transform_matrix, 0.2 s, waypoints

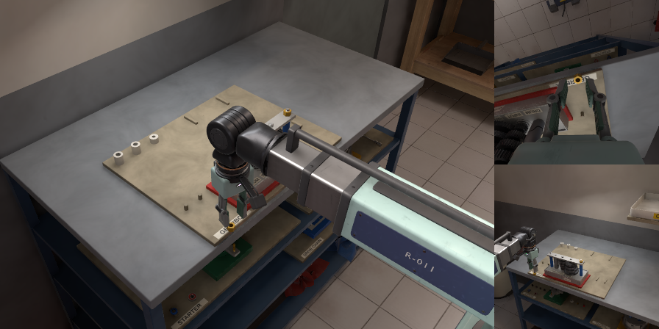R 620 38 62, 0 0 -100, 22 98 0, 32. Base. Camera 125 540 826, 50 -55 -66, -73 -68 1
matrix: -0.976 0.217 0.002 0.620 0.217 0.976 -0.003 0.038 -0.003 -0.003 -1.000 0.062; gripper: 0.032
base: 0.000 0.000 0.000

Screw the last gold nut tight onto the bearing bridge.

matrix: -0.976 0.219 0.004 0.620 0.219 0.976 -0.002 0.038 -0.004 -0.001 -1.000 0.060
